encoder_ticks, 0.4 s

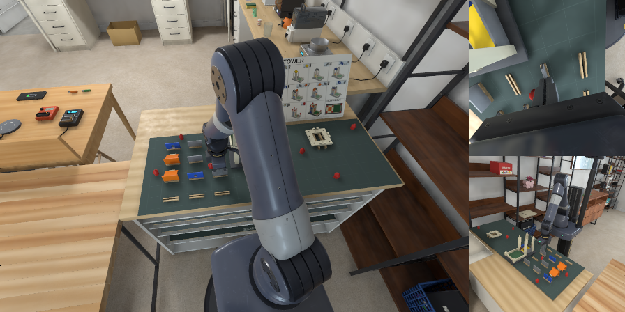R joints -13 44 99 0 37 109, 461 90 56, 0 -1 -100, -99 10 0, 3. Torso joints 530. Base. Camera 13 137 747, 58 -14 -80, -23 -97 0
1903,2553,3172,2043,2467,3289,3,530,0,0,2048

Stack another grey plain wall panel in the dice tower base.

1903,2531,3170,2043,2491,3289,0,530,0,0,2048
